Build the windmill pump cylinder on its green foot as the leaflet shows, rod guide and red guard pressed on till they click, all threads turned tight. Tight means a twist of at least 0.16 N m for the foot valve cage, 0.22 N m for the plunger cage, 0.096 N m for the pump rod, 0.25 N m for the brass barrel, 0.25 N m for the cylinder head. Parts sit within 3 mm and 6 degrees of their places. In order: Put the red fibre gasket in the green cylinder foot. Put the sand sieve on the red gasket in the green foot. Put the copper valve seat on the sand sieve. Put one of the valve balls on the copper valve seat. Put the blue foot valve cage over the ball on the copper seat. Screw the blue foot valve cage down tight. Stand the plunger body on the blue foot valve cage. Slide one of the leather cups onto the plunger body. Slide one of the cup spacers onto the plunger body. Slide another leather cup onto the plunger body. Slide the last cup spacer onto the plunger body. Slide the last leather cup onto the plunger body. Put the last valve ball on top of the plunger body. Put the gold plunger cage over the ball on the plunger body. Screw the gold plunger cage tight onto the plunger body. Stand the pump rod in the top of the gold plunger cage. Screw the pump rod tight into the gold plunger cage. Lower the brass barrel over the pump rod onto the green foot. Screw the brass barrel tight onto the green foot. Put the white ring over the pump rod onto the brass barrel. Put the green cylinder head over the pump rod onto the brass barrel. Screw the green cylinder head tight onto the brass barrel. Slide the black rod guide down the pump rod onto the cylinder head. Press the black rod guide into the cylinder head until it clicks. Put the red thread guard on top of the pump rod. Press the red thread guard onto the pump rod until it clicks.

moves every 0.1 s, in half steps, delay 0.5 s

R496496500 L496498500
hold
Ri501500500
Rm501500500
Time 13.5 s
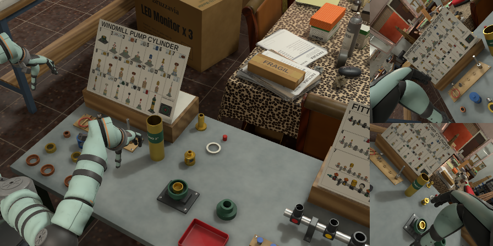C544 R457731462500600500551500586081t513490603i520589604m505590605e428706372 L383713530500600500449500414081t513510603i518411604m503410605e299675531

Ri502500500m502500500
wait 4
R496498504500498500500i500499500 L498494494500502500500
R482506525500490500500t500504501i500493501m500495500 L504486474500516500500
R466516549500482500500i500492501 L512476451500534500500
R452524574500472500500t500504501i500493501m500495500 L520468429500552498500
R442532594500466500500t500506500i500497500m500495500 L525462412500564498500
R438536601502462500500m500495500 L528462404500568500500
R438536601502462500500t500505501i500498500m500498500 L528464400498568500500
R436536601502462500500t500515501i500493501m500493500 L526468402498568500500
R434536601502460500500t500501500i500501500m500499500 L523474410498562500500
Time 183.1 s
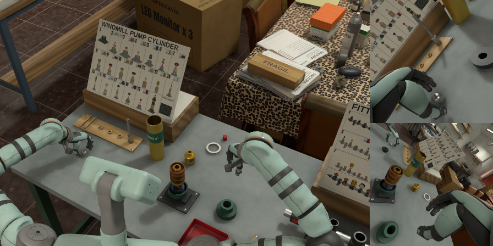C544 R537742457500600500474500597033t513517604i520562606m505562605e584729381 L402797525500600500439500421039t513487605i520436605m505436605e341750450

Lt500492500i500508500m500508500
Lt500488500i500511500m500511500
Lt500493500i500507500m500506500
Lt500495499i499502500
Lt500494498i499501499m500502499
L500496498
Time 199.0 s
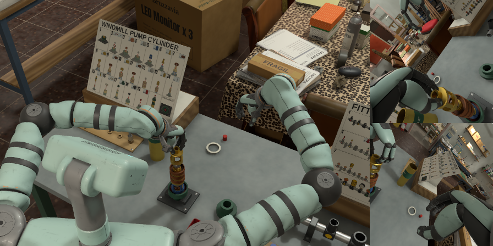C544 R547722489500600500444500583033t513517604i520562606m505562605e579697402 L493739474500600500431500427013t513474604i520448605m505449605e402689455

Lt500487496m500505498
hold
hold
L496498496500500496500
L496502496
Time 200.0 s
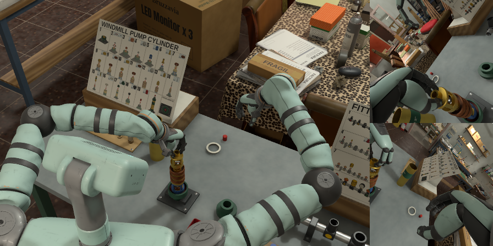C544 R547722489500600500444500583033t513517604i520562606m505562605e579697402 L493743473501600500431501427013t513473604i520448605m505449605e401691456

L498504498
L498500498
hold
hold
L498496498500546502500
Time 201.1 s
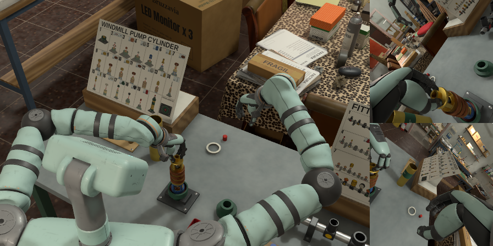C544 R547722489500600500444500583033t513517604i520562606m505562605e579697402 L493748473501600500422501438012t513473604i520448605m505449605e399697457

L500496496500598500500
L498496494500560500500
L496496496500520500500t498488496i499508497
hold
hold
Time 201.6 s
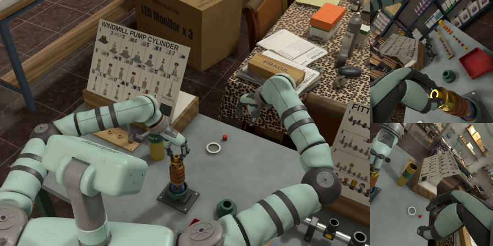C544 R547722489500600500444500583033t513517604i520562606m505562605e579697402 L493748474500600498405501531012t514473604i520448605m505449605e404712457

hold
L498496496
hold
L496496498500494500500t500494498i499503499m500503499
L496496498500484500500t500499500i500499500m500500501
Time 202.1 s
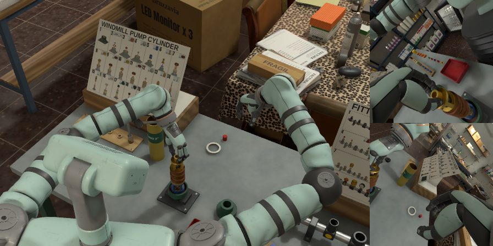C544 R547722489500600500444500583033t513517604i520562606m505562605e579697402 L493749474501600497429502571012t513473604i520448605m505449605e417713454

L496496498502460500500t500501500m500499500
L496498498502428502500t500501500i500499500m500498500
L496498496500408502500t500502500i500498500m500498499
L496496496500400500500t501502500i500497500m500497500
L498496496500400500500t501503500i500496500m500496500
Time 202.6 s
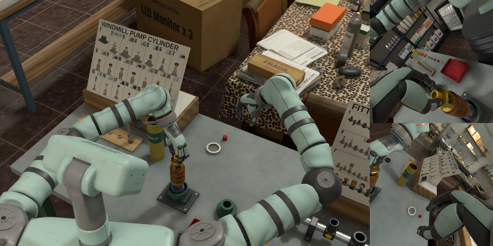C544 R547722489500600500444500583033t513517604i520562606m505562605e579697402 L493749474500600497428502569013t512474604i520448605m505449605e417713455

L498498496500400500500i500498500m500496500
L498496496502400500500t500502500i500499500
L498496496502400500500m500498500
L498496498500400498500
L498496498500400500500
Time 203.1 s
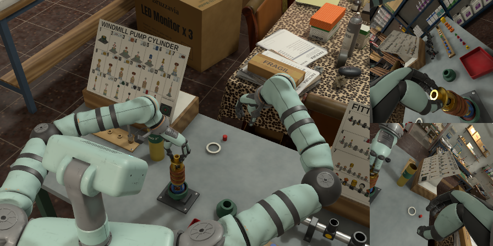C544 R547722489500600500444500583033t513517604i520562606m505562605e579697402 L493749474499600499400499507018t512476605i521445605m505446605e400709458

L498496496502400502500
L498496496502400502500
L498496496502398502500i499499500
L498496496502398502500
L498494496502424500500
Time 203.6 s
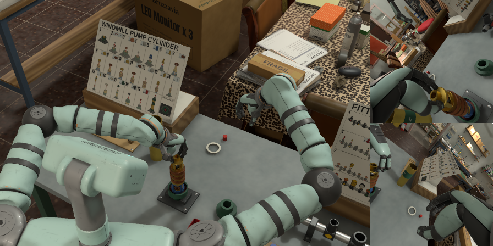C544 R547722489500600500444500583033t513517604i520562606m505562605e579697402 L493749473500600498437499423024t513479605i521443605m505442605e404690455

L498494496500464500500
hold
hold
hold
Lt500495500i500505500m501505500
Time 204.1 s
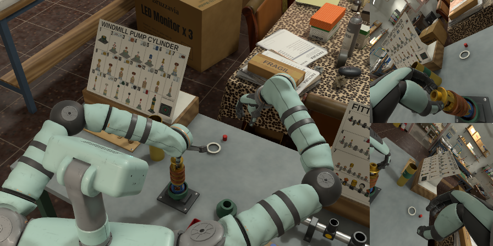C544 R547722489500600500444500583033t513517604i520562606m505562605e579697402 L493749473501600500528499404025t513479605i520442605m505442605e429679444

hold
Lt500495500i500505500m500505500
Lt500495500m500505500
Lt500499500i500501500m500501500
Lt500495498i500503499m500502498
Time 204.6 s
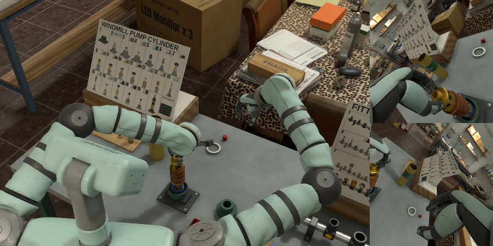C544 R547722489500600500444500583033t513517604i520562606m505562605e579697403 L493748473501600500543499410025t513479605i520442605m505442605e433678441

Lt501489496i499506498m500504497
Lt501486495i499507497m499506497
L498498498500524500500t501488496i499507498
L496498498500566500500m500506498
L494496498500594500500m500506498
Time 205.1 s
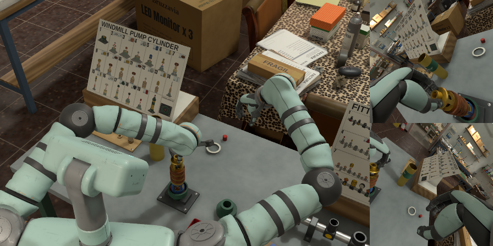C544 R547722489500600500444500583033t513517604i520562606m505562605e579697402 L493748473501600500543499410016t513475605i520446606m506447606e433678441

L494498498500602500500
L496498498500604498500e404550543
L498498498500604498500
L498498498500604500500
L498498498500604500500
L496498498498604498500
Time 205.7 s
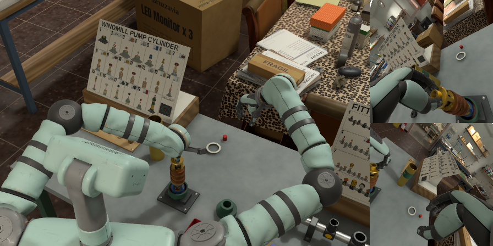C544 R547722489500600500444500583033t513517604i520562606m505562605e579697402 L493748473500600500501500400013t514472604i520447605m505448605e421680448

L496498500498604498500
L498498502498604498500t498489497
L500498500498604500500
L498498498500604500500
L498498496500604498500
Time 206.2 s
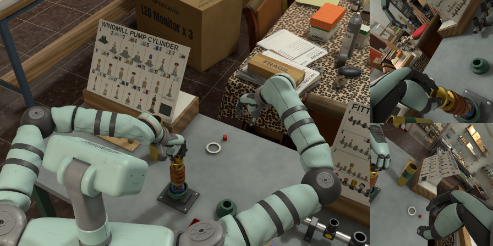C544 R547722489500600500444500583033t513517604i520562606m505562605e579697402 L493749473499600500416499445012t514472604i520447605m505448605e400695457

L498498496500580498500
L498498496502538500500
hold
hold
hold
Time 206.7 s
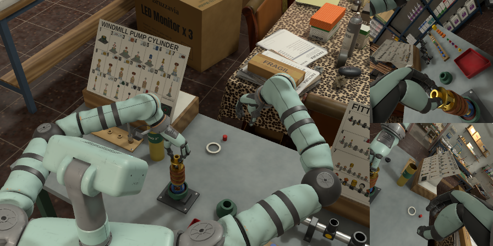C544 R547722489500600500444500583033t513517604i520562606m505562605e579697402 L493749474499600500409500541013t514472604i520447605m505448605e406711457

L498498498500500500500
L498498498500498500500t498491497i499505498m500503499
L496496496500490500500t499497499i500502499m500501499
L496496496500474500500t500501500i500499500m500499500
L496498498500442500500t500501500i500498500m500499500
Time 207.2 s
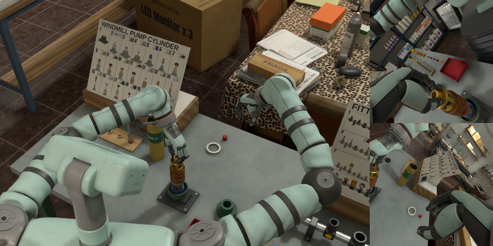C544 R547722489500600500444500583033t513517604i520562606m505562605e579697402 L493749474501600500430501571012t514473604i520448605m505448605e416712455

L496498498500414500500t501501500i500498500m500498500
L496496498500402500500t501502500i500497500m500498500e431466509
L498496496500400498500t501503500i500497500m500496500
L498496496500402498500m500497500
L498496496500402498500t500502500m500499500
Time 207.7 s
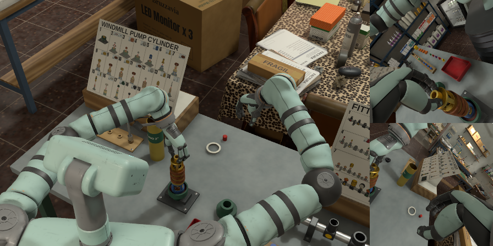C544 R547722489500600500444500583033t513517604i520562606m505562605e579697402 L493749474500600500423500563015t513474604i520447605m505447605e413712456

L498496496500400498500
L498496498500400498500t499501500m500499500
L498494500500400500500
L500494498500398500500
L500496498502400500500
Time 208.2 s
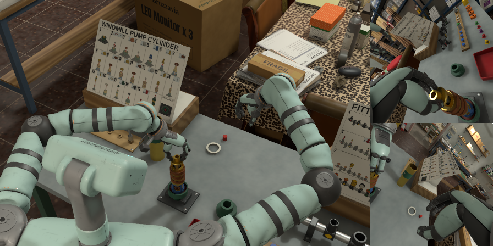C544 R547722489500600500444500583033t513517604i520562606m505562605e579697402 L493749473499600500402499479022t514477604i520443605m505443605e398701458

L498496498502400502500
L498494496502398502500
L498494496502406502500
L498496496500444502500
L498496496500482502500
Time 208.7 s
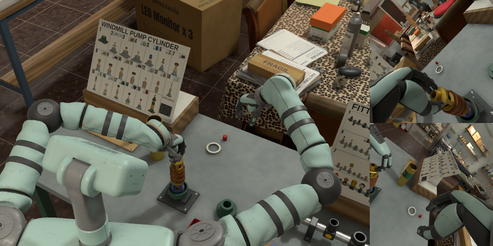C544 R547722489500600500444500583033t513517604i520562606m505562605e579697402 L493749473501600499462499408024t513479604i520443605m505442605e411683452

hold
L496496498500500500500
Lt500497500i500501500m501502500
Lt500495500i500504500m501504500
hold
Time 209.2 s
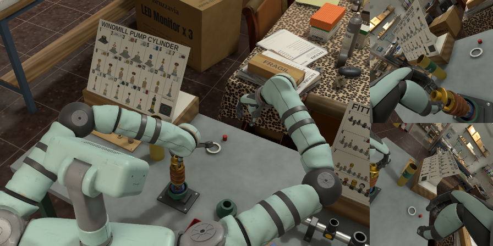C544 R548722489500600500444500583033t513517604i520562606m505562605e579697403 L493749473501600500541500409024t513479604i520443605m505442605e433677440

Lt500496500i500504500m500504500
L496498498t500496500i500504500m500504500
Lt500498499i499500500m499500500
Lt500493498i499502499m499502499
Lt501488496i499504498m499504498
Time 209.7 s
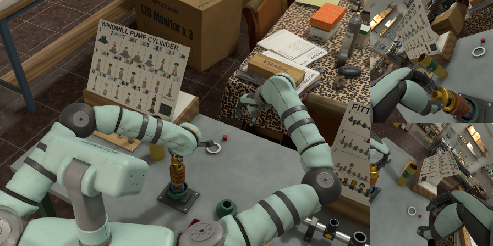C544 R547722489500600500444500583033t513517604i520562606m505562605e579697403 L493749473500600500542500409020t513477604i520444605m506444605e434677440

L496498498500506500500t501487496i499506498m500505498e493510509
L496498498500544500500i499507498m500506498
L496498500500584500500
L494498500500600500500
L494498498500604498500
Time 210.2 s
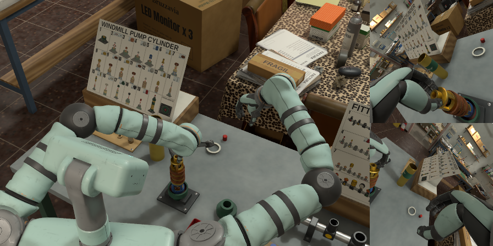C544 R547722489500600500444500583033t513517604i520562606m505562605e579697403 L493749473500600500542500409015t513473604i520446605m505446605e434677440

L496498498500604498500
L498498498500604500500
L498498498500604500500t498489496m500504498
L498498498498606498500
L496498500498604498500
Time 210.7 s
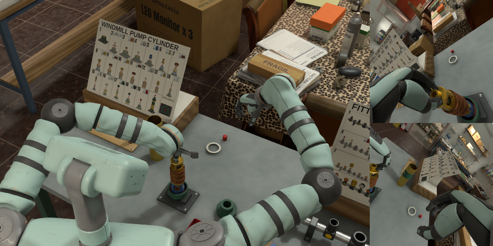C544 R547722489500600500444500583033t513517604i520562606m505562605e579697403 L493749473499600500481500402013t514472604i520447605m505448604e419680448

L496498502500604498500
L498498500500604498500
L500498498500604500500
L500498498500604500500
L498496496498598500500
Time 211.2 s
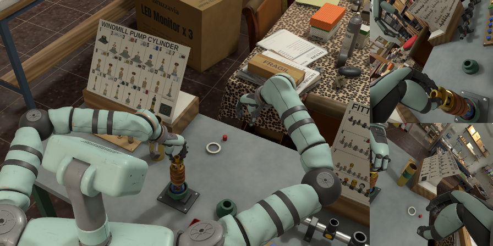C544 R547722489500600500444500583033t513517604i520562606m505562605e579697402 L493749473499600500407499463013t514472604i520447605m505447604e399696457

L498496496500560500500t498489497
L498496496502520500500
L496496496
hold
L498498496500500500500
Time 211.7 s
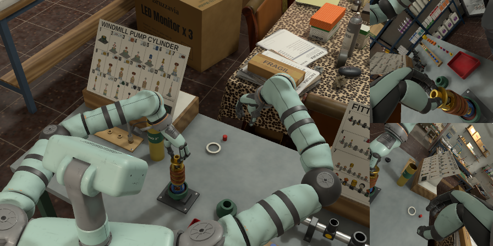C544 R547722489500600500444500583033t513517604i520562606m505562605e579697402 L493749474500600500418500557013t514472604i520447605m505447604e408712457

Le510508499
Le510518497
L496496498500498500500t499492497i499504499m500503499
L496496498500488500500t500498500i500501500m500501500e496512502
L496498496500472500500t500501500i500499500m500499500
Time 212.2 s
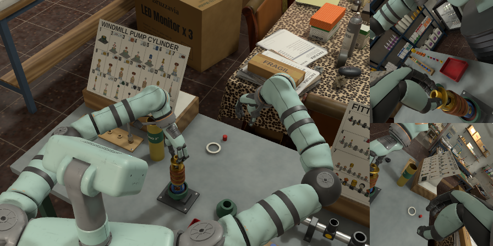C544 R547722489500600500444500583033t513517604i520562606m505562605e579697402 L493749474500600500429500571013t513472604i520447605m505447604e416712455

L498498496500440500500t500501500i500499500m500499500
L496498498500412500500t500501500i500498500m500498500
L496496498500402500500t501501500i500497500m500497500
L498496498500400498500t501502500i500497500m500497500
L498496496500400498500t500503500e470458504
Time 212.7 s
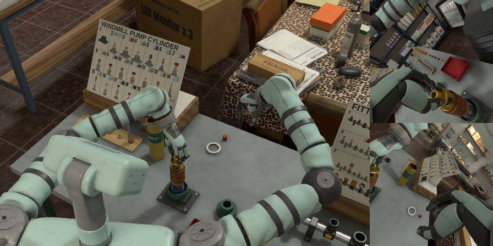C544 R547722489500600500444500583033t513517604i520562606m505562605e579697402 L493749474500600500424500566014t513474605i520447605m505447605e415715455

L498496496500400498500t500503500
L498496496500400498500
L498496498500402500500
L498496498500400500500t500501500m501499501
L498496498500400500500
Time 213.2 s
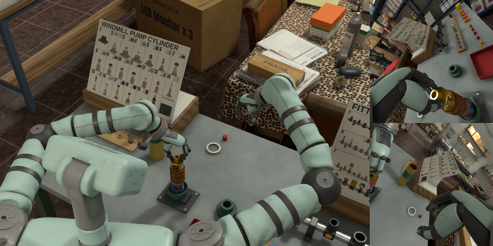C544 R547722489500600500444500583033t513517604i520562606m505562605e579697402 L493749474499600500401499486020t513476605i520443605m505444605e399712458

L498496498502400500500
L498496496502400502500i500499500e598444460
L498496498500398502500
L498496498500408502500
L498496496500446502500
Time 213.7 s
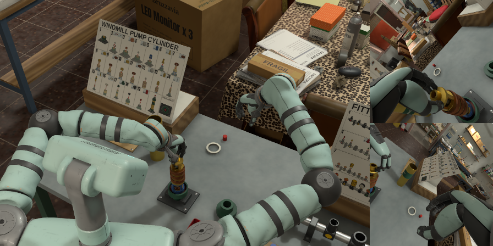C544 R547722489500600500444500583033t513517604i520562606m505562605e579697402 L493749473500600499454499411024t513479605i520443605m505442605e405696456

hold
L494496498500498500500
hold
hold
Lt500496500i500502500m500504500
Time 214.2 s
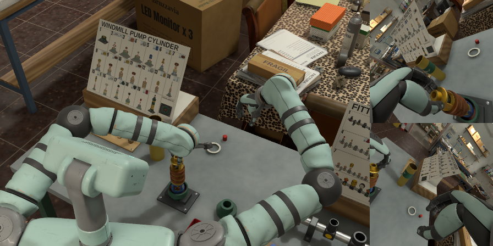C544 R547722489500600500444500583033t513517604i520562606m505562605e579697403 L493749473500600500540500408025t513479605i520442605m506442606e429683446

Lt500494500i500508500m500506500
Li500504501m500506500
Lt500495500i500505500m500506500
Lt500498499i500501499m499502499
Lt501493498i499504499m499504498
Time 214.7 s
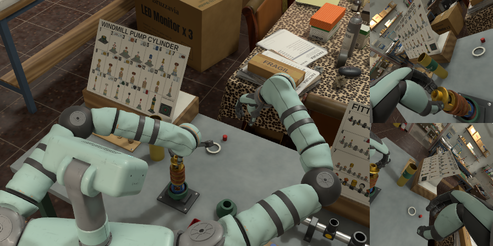C544 R547722489500600500444500583033t513517604i520562606m505562605e579697403 L493749473500600500542500409025t513479605i520442605m506442606e431683444

Lt501490496i499504498m499504497
Lt501491497m500504498
L498496498500510500500t501491497i499506498m500505498
L498496498500548500500
L496498498500586500500
L494498498500600498500t500491498
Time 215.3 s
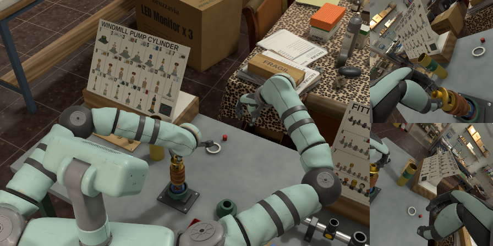C544 R547722489500600500444500583033t513517604i520562606m505562605e579697402 L493749473500600500542500409014t513474604i520446605m505448606e431683444

L496498498500604498500t498489497
L498498498500604500500t498488496i499507498m500505498
L498498498500604500500
L498498496500604498500t498488496m500506498
L496498498498604498500
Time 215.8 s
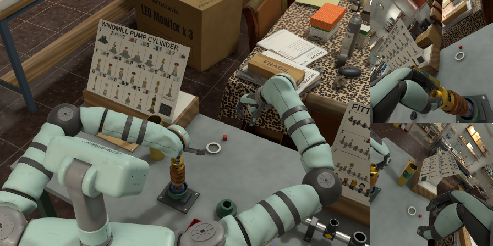C544 R547722489500600500444500583033t513517604i520562606m505562605e579697403 L493749473500600500499500400013t514473604i520447605m505449605e422685449

L496498500498604500500
L498498500498602498500
L498498498500604498500
L498498498500604500500
L498498498500604500500
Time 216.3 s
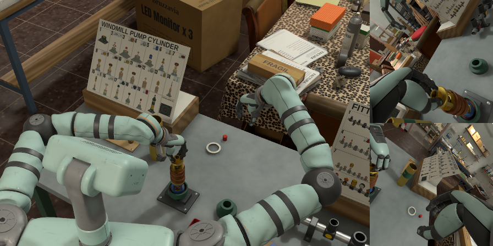C544 R547722489500600500444500583033t513517604i520562606m505562605e579697402 L493749473499600500415499447012t514473604i520447605m505448605e400702457

L500496496500594498500
L498498496500556500500
L496496496502518500500
hold
hold
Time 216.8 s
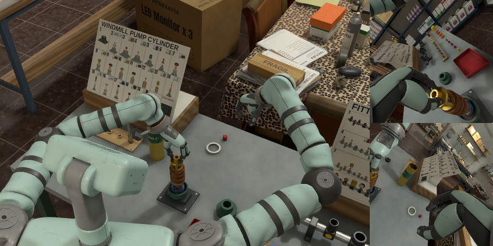C544 R547722489500600500444500583033t513517604i520562606m505562605e579697402 L493749474500600500409500542012t514473604i520447605m505448605e404714457

hold
L498498496500498502500t498489496
L498498498500488502500t499494498i500503499m500503499
L496496498500474500500t501500500i500499500m500499500
L496496496500444500500t501501500
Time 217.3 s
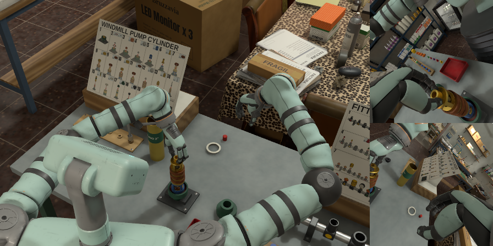C544 R547722489500600500444500583033t513517604i520562606m505562605e579697402 L493749474501600500430501571012t513473604i520447605m505449605e416714455

L496496498500414500500t501501500i500498500m500498500
L496498498500402498500t501501500i500498500m500498500
L496496496500400498500t500502500i500496500m500497500
L498496496500400498500m500497500
L500496496500402498500t500502500i500499500
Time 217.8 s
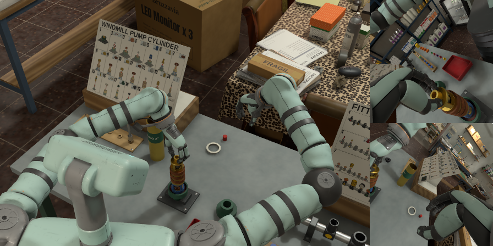C544 R547722489500600500444500583033t513517604i520562606m505562605e579697402 L493749474500600500419500559015t513474604i520447605m505447606e414715455

L498496496500402498500m500497500
L498496498500400500500t500501500m500498500
L498496498500400500500t500501500m500499500
L498496498502400500500t500501500
L498496498502398500500
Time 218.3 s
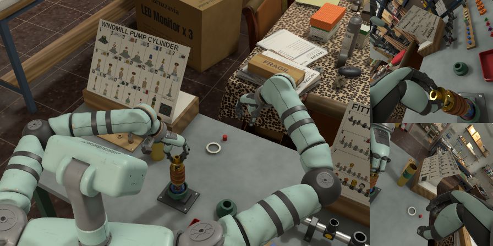C544 R547722489500600500444500583033t513517604i520562606m505562605e579697402 L493749473499600500405499469021t513477604i520442605m505444606e398707458

L498496498500398500500
L498496498500400502500i500499500
L498496496500406502500t500501500
L498494494502442502500
hold
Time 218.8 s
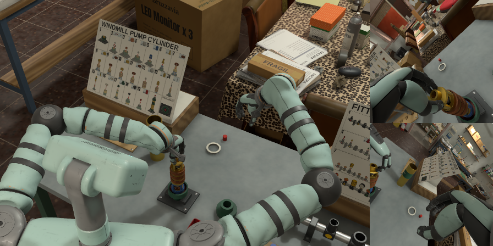C544 R547722489500600500444500583033t513517604i520562606m505562605e579697402 L493749473501600499470500405023t513478604i520443605m505442605e409691454

L496496498500498500500
hold
Lt500498500i500502500m500503499
Lt500496500i500504500m500505499
Lm500505500
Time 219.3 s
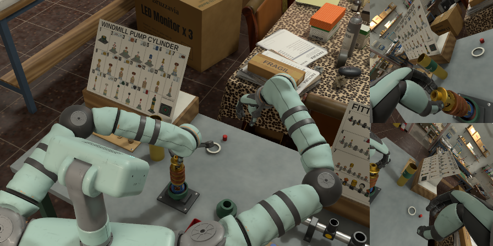C544 R548722489500600500444500583033t513517604i520562606m505562605e579697403 L493749473500600500542500409024t513479604i520442605m505442605e431682444

Lt500496500i500504500m500504500
Li500504500m500504500
Lt499497500i500502500m500499500
Lt500497499m500502499
Lt501492497i499503498m500504498
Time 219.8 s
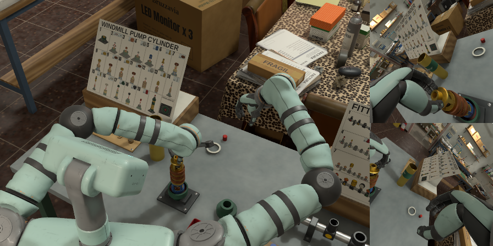C544 R547722489500600500444500583033t513517604i520562606m505562605e579697402 L493749473500600500542500409019t513477604i520445605m505445605e432681443

L498498498500506500500t501488496i499506498m500507497
L496498498500544500500m500506498
L496498498500584500500
L496498498500600500500
L496498498498604500500
L496498498498604500500
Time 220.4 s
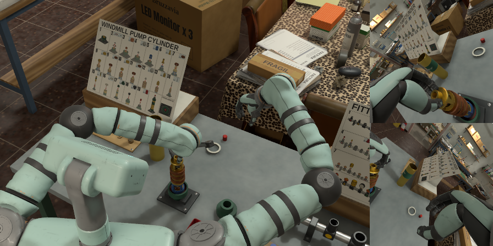C544 R547722489500600500444500583033t513517604i520562606m505562605e579697402 L493749473500600500542500409015t513474604i520447605m505447605e432681443

L498498498500604498500
L498498496500604498500
L496498498500604498500
L496498500498604498500
L498498500498604500500
